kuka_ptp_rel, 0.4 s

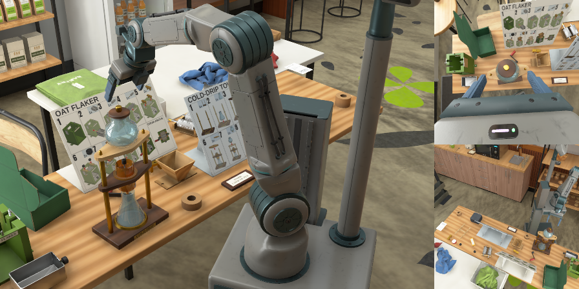R joints 57 10 -63 104 15 41 -10, -153 -484 481, -22 -46 -86, -89 45 -1, 91. Torso joints 609. Base. Camera 1007 189 1119, -80 -28 -52, -33 94 0

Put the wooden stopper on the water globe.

PTP_REL {A1 -3.56, A2 -20.29, A3 10.95, A4 8.37, A5 -32.66, A6 3.63, A7 28.09}
GRIP(100.2)
